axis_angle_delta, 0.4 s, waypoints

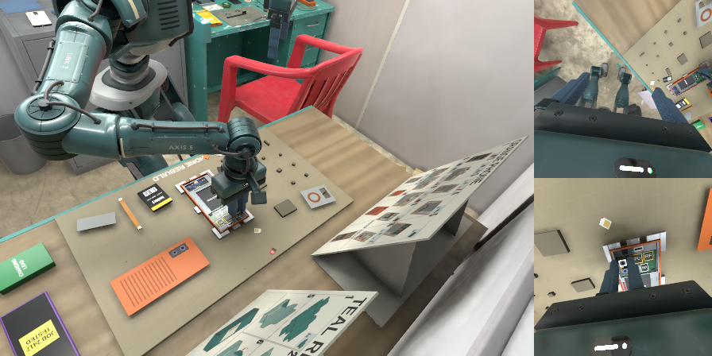R 433 -396 32, 0 1 -100, -57 -82 -1, 16. L 414 -48 273, 0 0 -100, 0 -100 0, 110. Base. Camera 543 -834 614, -9 69 -72, 96 25 12

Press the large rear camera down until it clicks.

right position: 0.0 0.0 0.3; rotation: -0.22 0.96 0.18 0.1
